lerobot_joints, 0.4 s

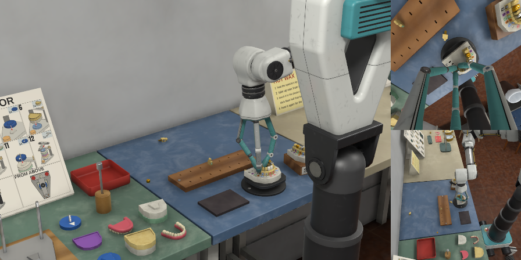R joints 66 44 -102 125 64 -81 -118, 383 -124 67, -10 -4 -99, -91 -39 10, 6, tips 0 -3 198, 12 5 199, -11 6 199. Torso joints 513. Base. Camera -753 878 869, 74 -52 -42, -58 -82 -1
{"j1.pos": 66.0, "j2.pos": 43.6, "j3.pos": -101.5, "j4.pos": 124.5, "j5.pos": 64.4, "j6.pos": -80.7, "j7.pos": -118.0, "grip.pos": 3, "thumb_x.pos": 0.0, "thumb_y.pos": -2.5, "thumb_z.pos": 197.9, "index_x.pos": 12.1, "index_y.pos": 4.8, "index_z.pos": 198.8, "middle_x.pos": -11.3, "middle_y.pos": 5.5, "middle_z.pos": 199.2, "t1.pos": 513.1, "forward.pos": 0.0, "left.pos": 0.0, "turn_left.pos": 0.0}

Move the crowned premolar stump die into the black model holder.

{"j1.pos": 65.8, "j2.pos": 43.5, "j3.pos": -101.7, "j4.pos": 124.3, "j5.pos": 64.1, "j6.pos": -80.5, "j7.pos": -118.1, "grip.pos": 0, "thumb_x.pos": 0.0, "thumb_y.pos": -1.6, "thumb_z.pos": 197.9, "index_x.pos": 1.0, "index_y.pos": 2.7, "index_z.pos": 194.7, "middle_x.pos": -0.3, "middle_y.pos": 3.4, "middle_z.pos": 195.2, "t1.pos": 513.0, "forward.pos": 0.0, "left.pos": -0.1, "turn_left.pos": 0.0}
